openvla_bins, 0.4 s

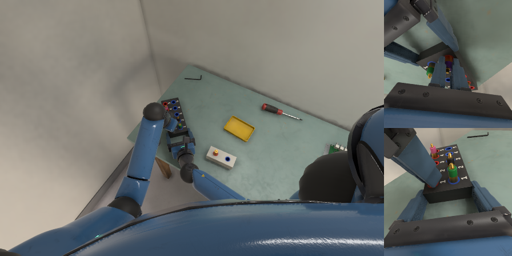R -62 28 876, -24 -63 74, 97 -22 12, 90. L -95 -1 855, 13 22 97, -91 -37 21, 15. Camera 803, 0 -49 -87

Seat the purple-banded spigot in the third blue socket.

128 128 128 128 128 128 217 128 117 108 128 128 128 23
